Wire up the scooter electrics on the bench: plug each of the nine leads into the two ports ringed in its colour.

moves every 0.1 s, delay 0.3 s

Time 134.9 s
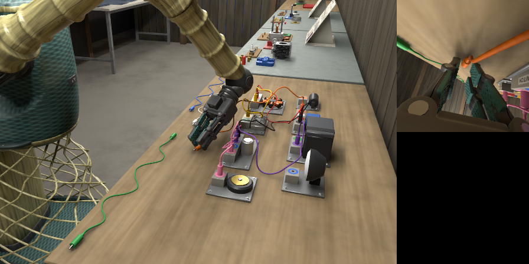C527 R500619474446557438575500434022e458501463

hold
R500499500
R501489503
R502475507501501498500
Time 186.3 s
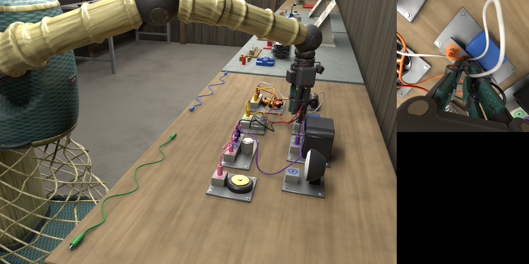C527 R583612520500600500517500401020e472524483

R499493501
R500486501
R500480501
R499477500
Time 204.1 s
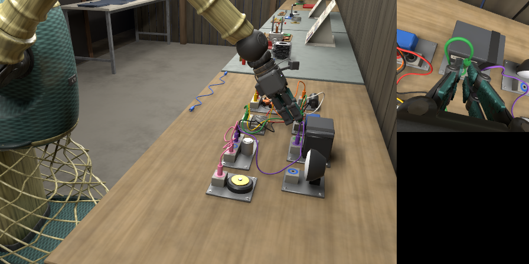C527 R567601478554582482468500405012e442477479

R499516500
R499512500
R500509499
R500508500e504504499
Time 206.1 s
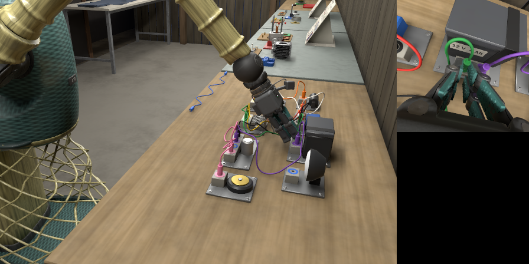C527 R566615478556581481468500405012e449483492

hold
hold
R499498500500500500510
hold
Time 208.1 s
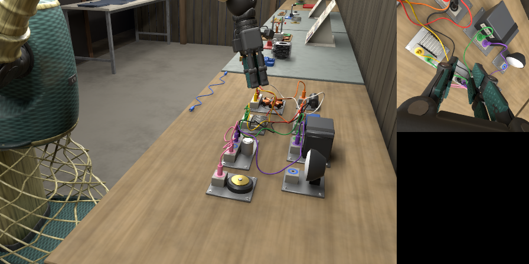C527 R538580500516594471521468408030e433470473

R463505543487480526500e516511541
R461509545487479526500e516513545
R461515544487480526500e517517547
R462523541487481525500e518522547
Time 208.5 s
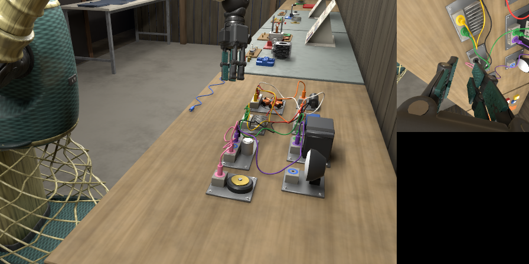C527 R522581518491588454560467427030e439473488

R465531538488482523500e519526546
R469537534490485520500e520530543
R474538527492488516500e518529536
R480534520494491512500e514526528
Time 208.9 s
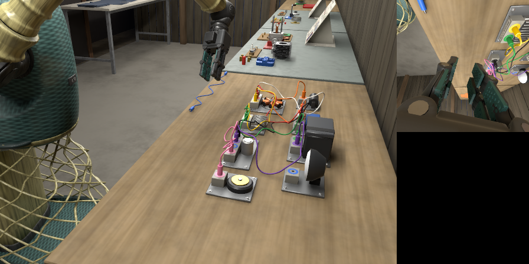C527 R507587534480574436585481451030e444478503

R486525514497495507500
R491516509499498503500
R495508504
hold
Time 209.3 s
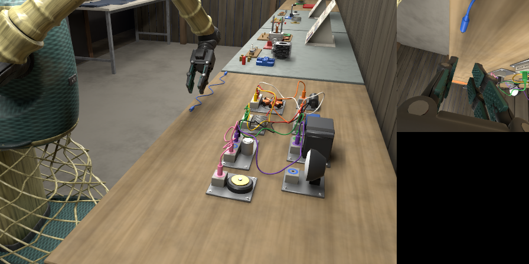C527 R496603546477559422595498470030e451490519

hold
hold
R500509502500503500492
R500518503500506500500
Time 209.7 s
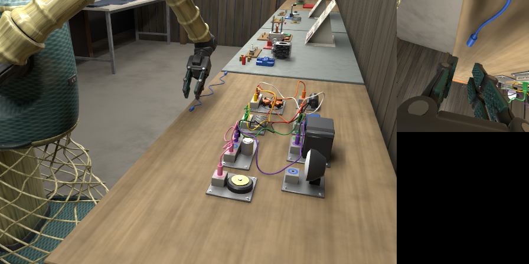C527 R493607548477557421596500472030e453493523

R500522502
R500520500e509513501
R499515500
R500511500
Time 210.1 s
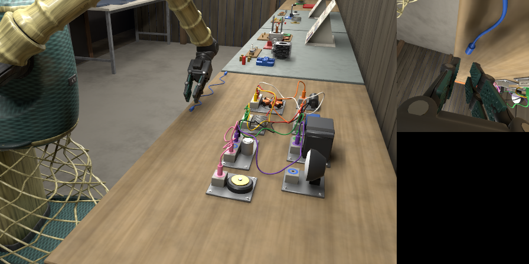C527 R493612549473557423594500467022e454496524

R500507500
hold
R500501500500500500490
R500501500500500500490
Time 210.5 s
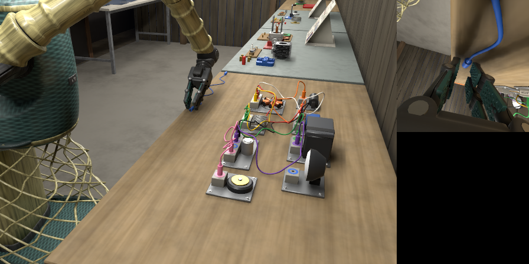C527 R493619549473557423594500467022e457501525

R500501500500500500481
R500501500
hold
hold
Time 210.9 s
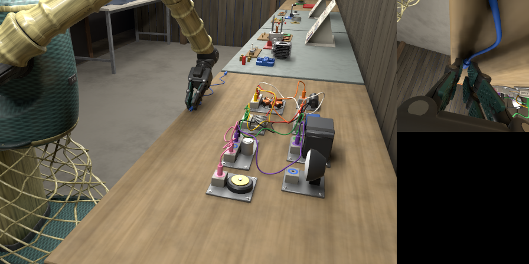C527 R493619549473557423594500467012e457501525

R499490497501501499500
R498477493502502497500
R497462486505506491500e482464474
R496454479507511486500e474454462
R499454469509516482500e468450452
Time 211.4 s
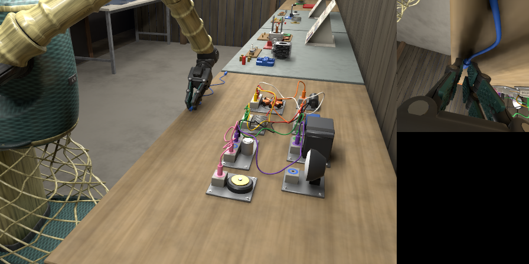C527 R493617549472557423594500466012e457500524

R502459460511518479500e463451446
R505470453512519477500e462457442
R507480448512520475500e462464441
R509489448512520475500e462470445
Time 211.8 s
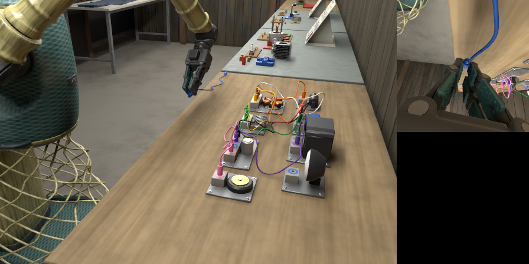C527 R492597537475572436584483448012e442476503

R509494449512520474500e461475450
R508497451512520474500e460478455
R507497452512520475500e459480460
R508498452512520475500e459482468
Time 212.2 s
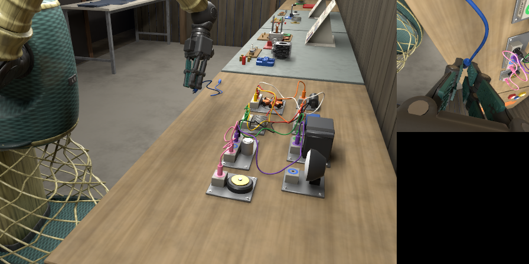C527 R496590515489589457555469422012e425463479

R509500451512520474500e461484477
R510503450512520474500
R512506451511519476500
R512510465508514482500
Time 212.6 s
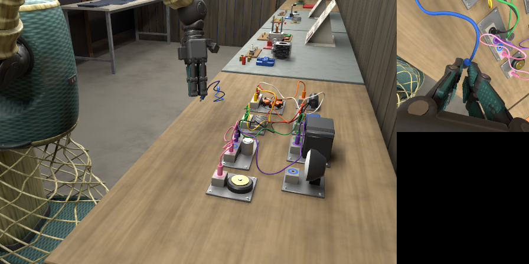C527 R499589496511595472521470407012e412457466

R512512480505509487500
R512514486503508490500e513498541
R512515487503507491500e518501549
R513515487503507491500e523505567
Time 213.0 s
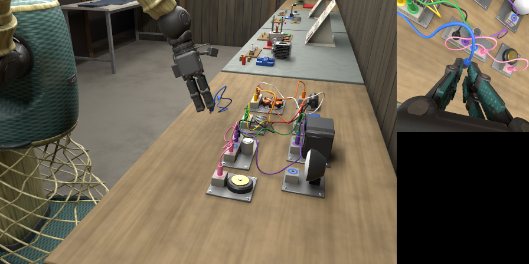C527 R505593476539591482485487402012e403451470

R518512489503507492500e528511581
R522509491503506492500e530519580
R522505492502504494500e524517552
R516502494500502497500e513510516
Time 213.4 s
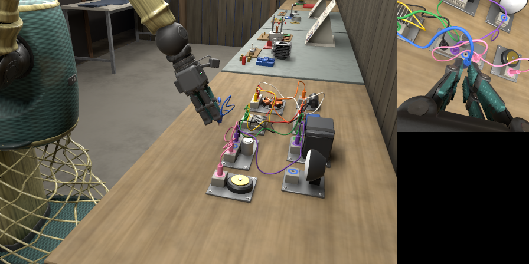C527 R510599470549586483473496404012e412453495

R508501497e506504500
Re502502501
hold
hold
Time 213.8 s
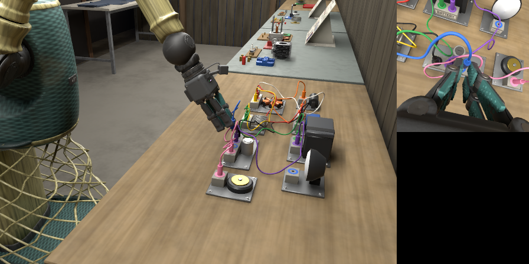C527 R518601467553583483468501405012e419458505

hold
hold
Re499499494
hold
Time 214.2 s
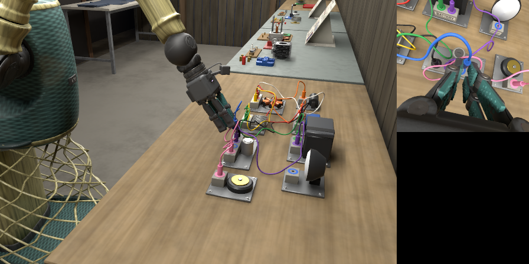C527 R518601467554583482468500405012e419458506

Re499498492
hold
hold
Re499499494
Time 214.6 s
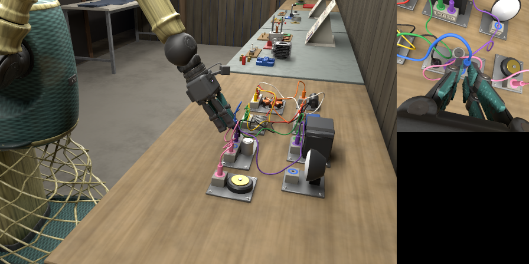C527 R518601467554583482468500405012e419458504

hold
hold
hold
Re499499494
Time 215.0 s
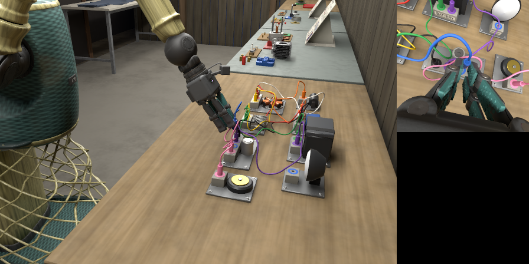C527 R518601467554583482468500405012e419457502

R499502500
R495509500
R494515501
R496517501
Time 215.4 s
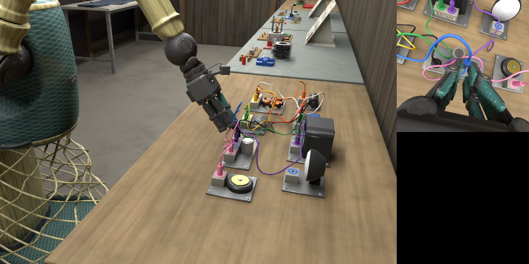C527 R518601467554583482468500405012e418457500

R499517500
R500514500
R501510500
R503506500
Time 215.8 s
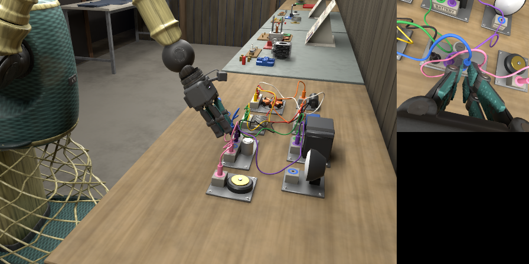C527 R516607467553583482468500405012e423460502

R505503499
R504501499
R503501500
R501503500500500499500
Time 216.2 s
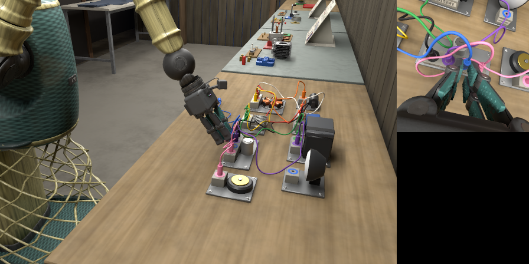C527 R517611467553583482468500405012e426462502

R500505500
R500505501
R500505501
R499506500
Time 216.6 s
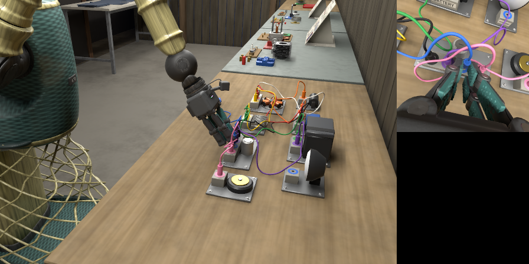C527 R518612467554582482468501405012e428463503

R499506499
R500507499
R500509499
R500510500
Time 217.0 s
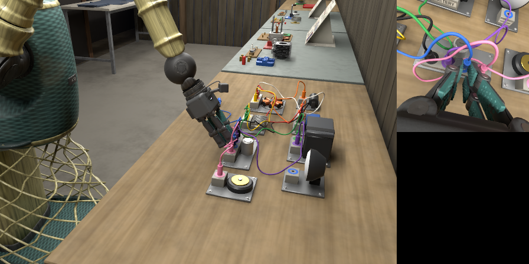C527 R518613467555582482468501405012e428464504

R500510500
R500510500
R500506500
R500503500
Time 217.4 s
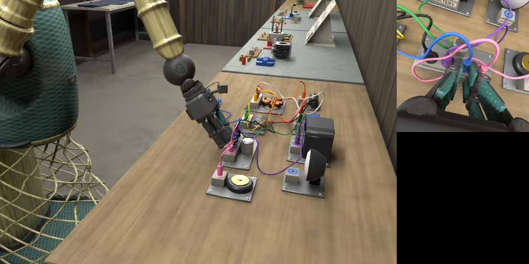C527 R518614467556581482468501405012e430465505

R500501500
R500499500
R500498500
hold
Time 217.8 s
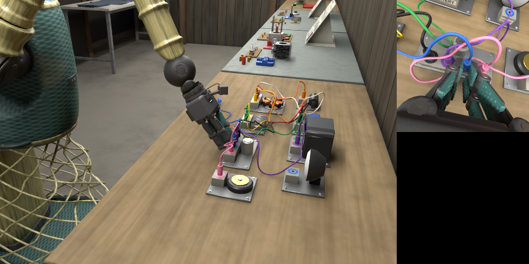C527 R518615467555581482468501405012e429465504

hold
R500498500500500500510
hold
hold
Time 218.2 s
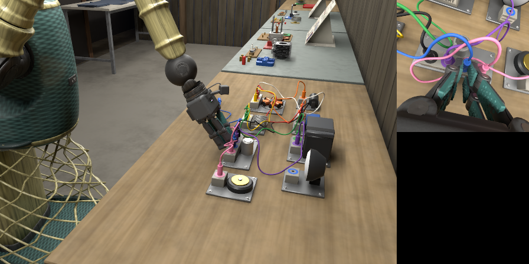C527 R518615467554582483468501405012e429465503

hold
R497497501
R491487503
R484474506501501501508
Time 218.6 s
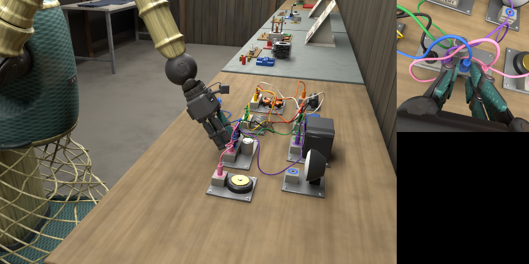C527 R518614467554582483468501405022e429464503

R476463510504503503500
R474457518509506506500
R477458533514510510500
R485466547519513514500e463483460
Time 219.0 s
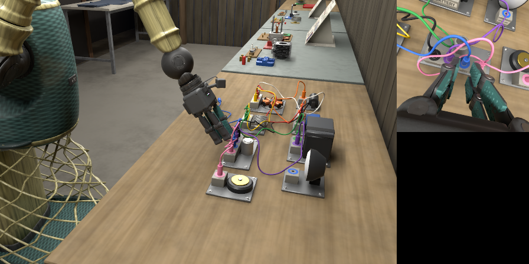C527 R515608468553583483468501405023e422460503

R497480558522516517500e489496458
R506492562525517518500e512508461
R510500564527518518500e526516463
R511502562527518518500e532521464
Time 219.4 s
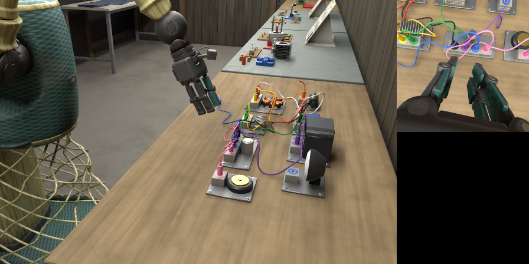C527 R505591482540591493454514412030e402448491

R511503561527518519500e536525465
R511504560527518519500e537529465
R510504561527519519500e538532466
R510506563527519518500
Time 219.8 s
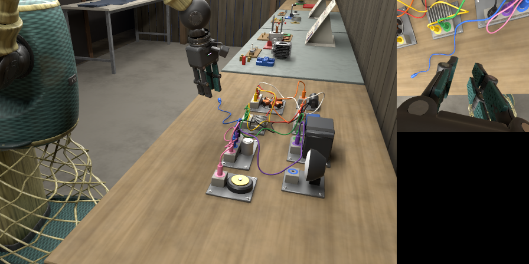C527 R508589509516596521427526437030e411453477

R510510564527518517500
R510516562525517517500
R508523557522515515500
R506527551518513512500
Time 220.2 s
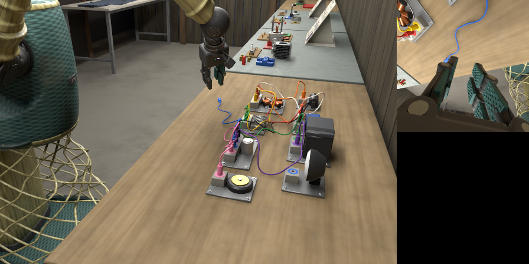C527 R512591535501585553407521469030e426466466

R505527540514510508500
R504523529509507505500
R502516518
R501509510502501501500
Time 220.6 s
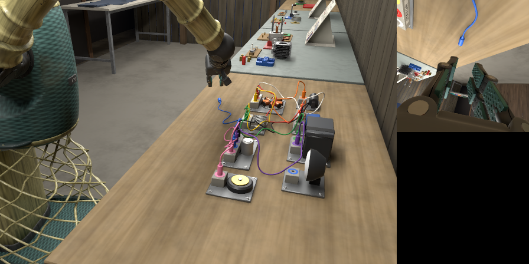C527 R516600560499564577400505495030e444485458

R500504504
hold
R500500500
hold
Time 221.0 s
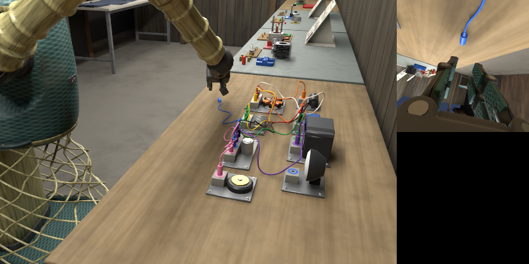C527 R517607569500558582400500501030e452496456

hold
R507509500500497500492
R513518500500494500500
R511523500
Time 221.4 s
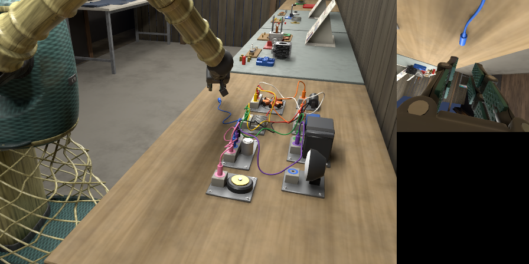C527 R517607569501557582400500501030e452496456

R504520500
R499514499500500499500
R499511500
R500507500
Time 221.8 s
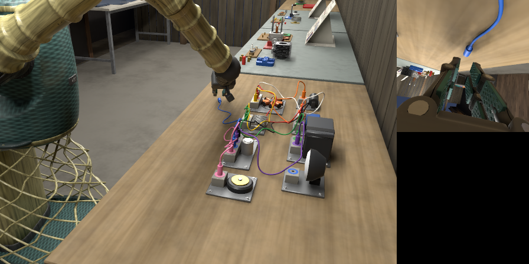C527 R521615569496557582400499495022e458503459

R500503500500500500478
hold
hold
hold
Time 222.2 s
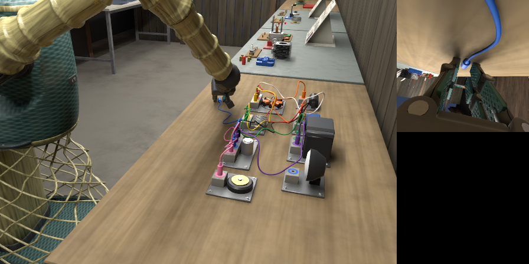C527 R520619569496557582400500495022e459506458

R500499500
R499489497
R498476494498499499500
R496460489496497497500
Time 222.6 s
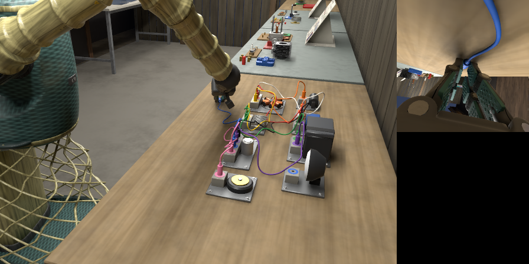C527 R520619569496557582400500495012e459506458

R495450486493495495500
R494447478491493494500
R493449468489492493500
R493460455488491491500
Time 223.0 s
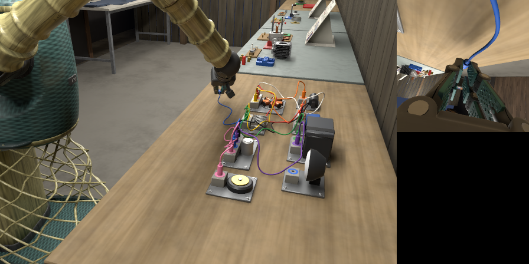C527 R519603564496562578400504492012e450491460

R493471445487491490500
R494483439486490490500
R494491435484489490500
R493495435483488489500
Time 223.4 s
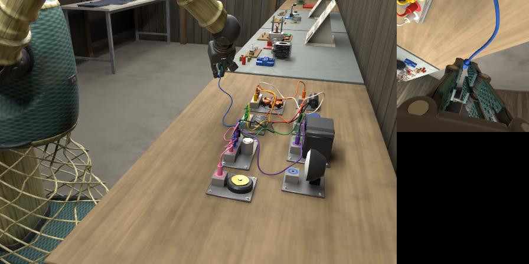C527 R516587549496573568403514480012e436475462

R493496435482488488500
R492496435482488488500e471481502
R492496435481487487500e470482501
R492497434481487487500
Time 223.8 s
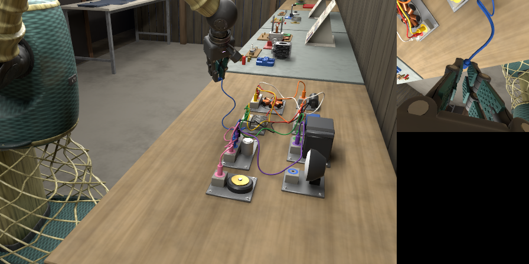C527 R513582518501588547412524458012e419462461

R493497434481488487500
R498498435482488487500
R506499435482488487500
R519500439482488488500
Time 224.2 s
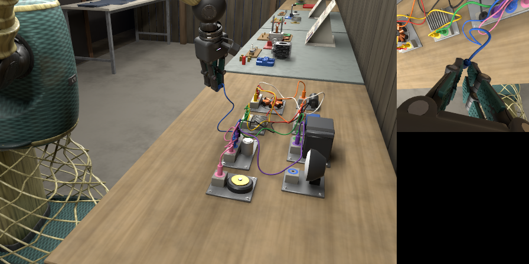C527 R510581490513596524427526436012e406455460

R531500444482488488500
R542502451483489488500
R549503456484490488500
R551507459485491489500e531516505
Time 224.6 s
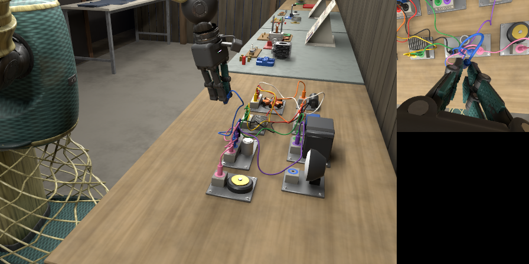C527 R515580466526596506443521421012e402453460

R551512460486491490500e534520501
R545522464488492491500
R537531471490493492500
R527534480492495493500
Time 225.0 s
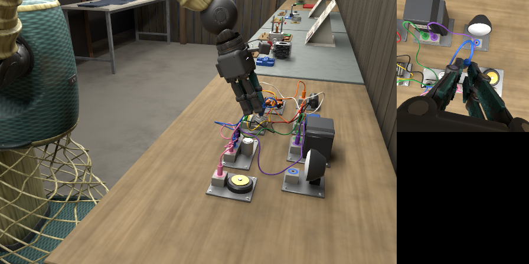C527 R536582447541590490458509410012e413458461

R517533487494496495500
R510524492
R505515496
R502507499500500499500
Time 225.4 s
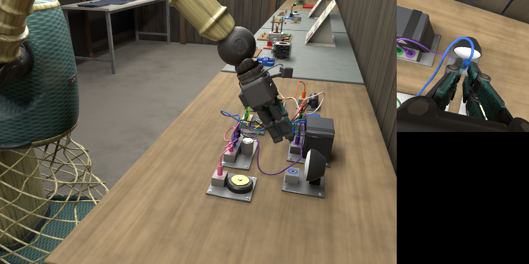C527 R551597435552584483468501405012e430470463

hold
hold
hold
R500507496498500500500
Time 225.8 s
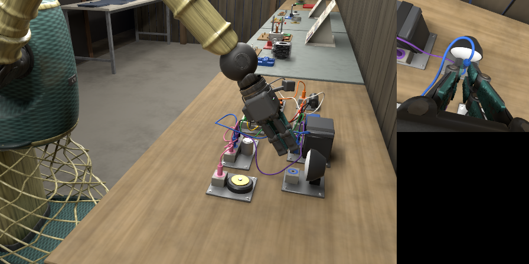C527 R552601434553583482468500405012e433473463

R500514494
R501518496498500500500
R500518498
R500514500
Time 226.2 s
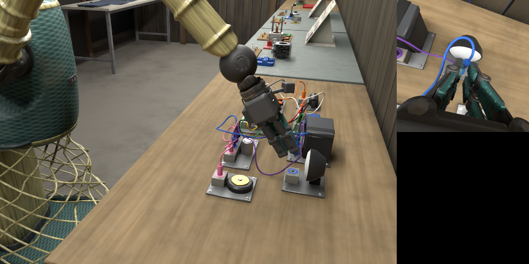C527 R552604433553582481468499405012e435474464

R500510500
R499507502
R498504504
R499501504
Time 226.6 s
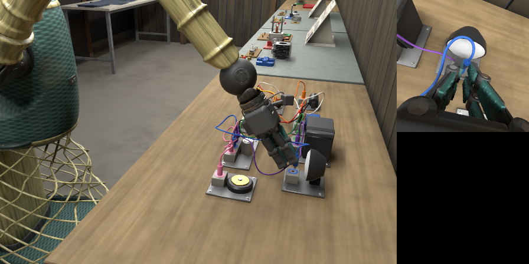C527 R553609432553582480468498405012e439477466

R500500502
R500502501
R500504500
R500504501
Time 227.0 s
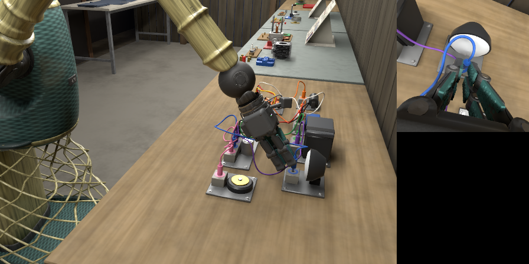C527 R552611433553582480468498405012e440477468

R500503501
R499503500
R499503499
R500504499
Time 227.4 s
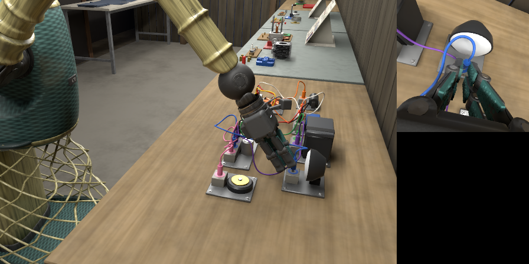C527 R552612434554582480468498405012e441478469

hold
hold
hold
R500506500
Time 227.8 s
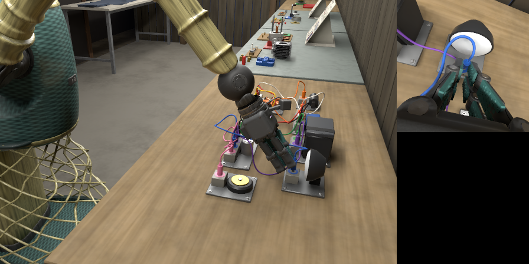C527 R552613434554582480468498405012e441478469

R500510500
R499513500
R499515500
hold
hold
